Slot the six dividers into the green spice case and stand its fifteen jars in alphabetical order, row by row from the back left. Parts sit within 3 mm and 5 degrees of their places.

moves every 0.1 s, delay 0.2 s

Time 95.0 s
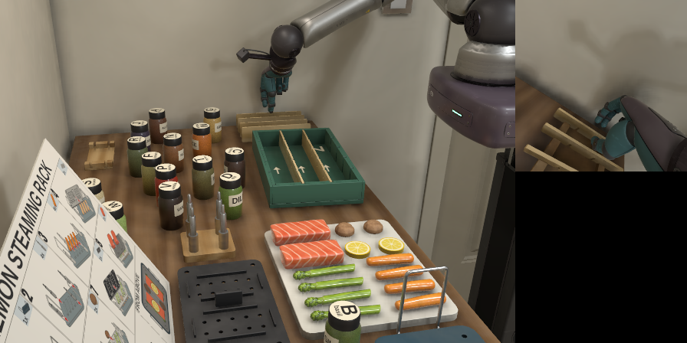C525 R509621614499600507484493598024t515527624i524566625m507566625r490540566l478539560e594532601

R499516501t500504500i500495500m500495500
R499517500t500504500i500495500m500495500
R500514500501500500500i500495500m500495500
R501509500t500503500i500495500m500495500
R501505499t500504500i500495500m500495500
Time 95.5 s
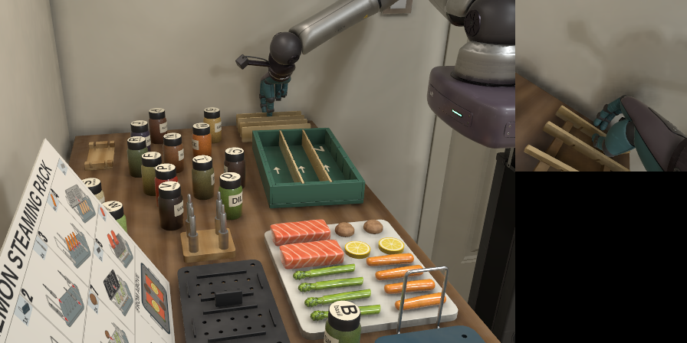C525 R508627615499600507484493598010t515533624i524558625m507558625r490540566l478539560e593535601

Rt500504500i500495500m500494500
Rt500504500i500495500
Rt500501500i499498500m499499500
Rt500505498i499497498m499497498l500500499
Rt501510497i498496498m499495497r500500497l500500497
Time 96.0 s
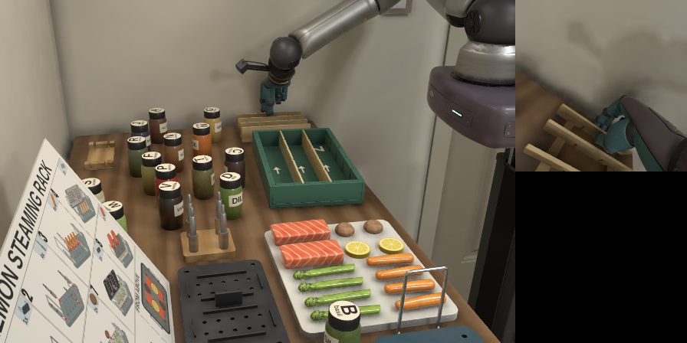C525 R508628615499600507484493598002t515536625i524553626m507553626r490540566l478539560e592536601

R501497499t501513495i499494497m500494496l501500497
R501486499r500500497e504495500
R501472498m499494497r500500497l501501498e506486499
R503457490t501512496i498494498l501500498e510476498
R507450479r500500497l500500498e510469496
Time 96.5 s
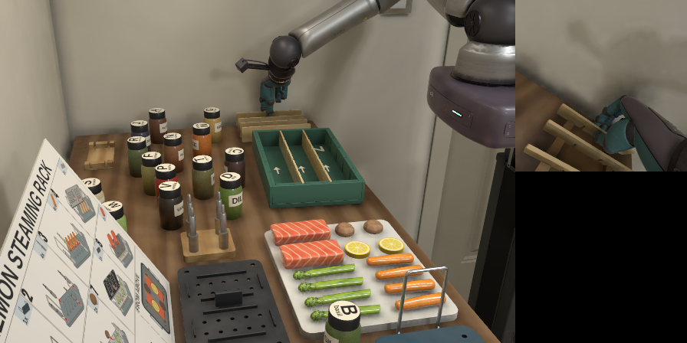C525 R508625615499600507484493598000t515538624i524552625m507552625r490540562l479540556e593535601

R512457462500501500500m500493497r500500497l500500498e507471495
R516470447e500478494
R518485437500502500500r500501498l500501498e493487495
R519495432e486494495
R521501431500502499500e480499495
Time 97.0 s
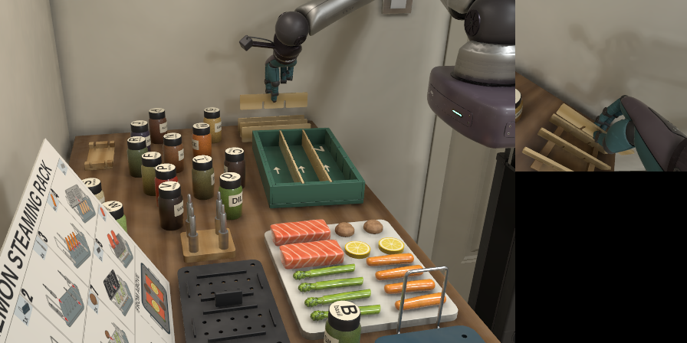C525 R512611600498600508485492599000t515538624i524552625m507552625r490540558l479540553e595525600

R521503430500502499500m499494497r499501499l500501499e474503494
R520503430e470505493
R520503432499502500500e466508490
R518503442r500501499l500500499e469508490
R515502454e473508490
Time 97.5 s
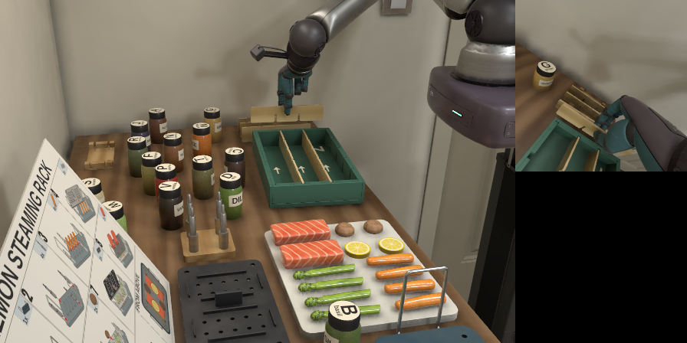C525 R520612573499600508487492599000t515538624i524552625m507552625r490541557l478542552e585526597

R510501471500501500500e481506493
hold
hold
hold
R501500499
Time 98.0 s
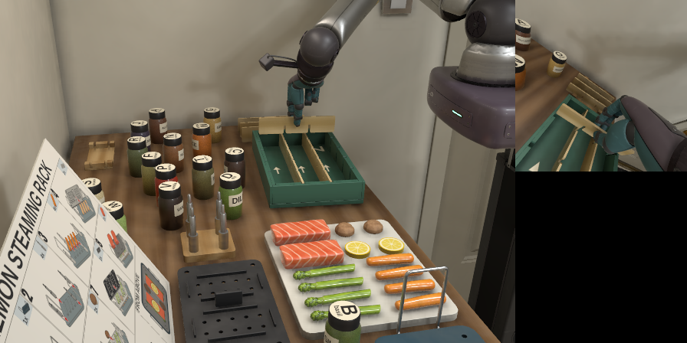C525 R524612561499600507489492599000t515538624i524552625m507552625r490542556l478542551e578528595

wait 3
R500504501500500497500
R499508502500500495500
R498511502500500495500
R498511502
R499508501500500498500
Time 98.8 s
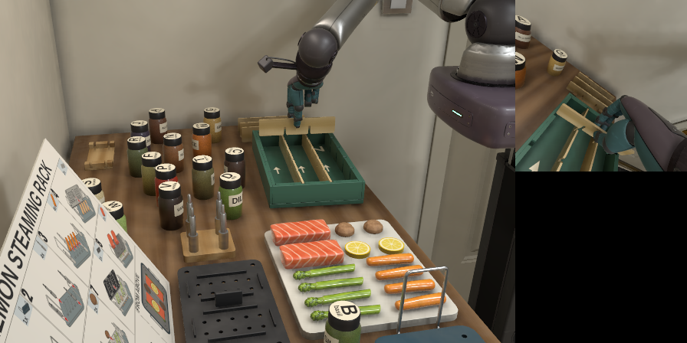C525 R523614561502600507488493599000t515538624i524552625m507552625r490542556l478542551e576529594

R499505500
R501505500500500502500
R502505499500500504500
R503504499500500504500
R502502499
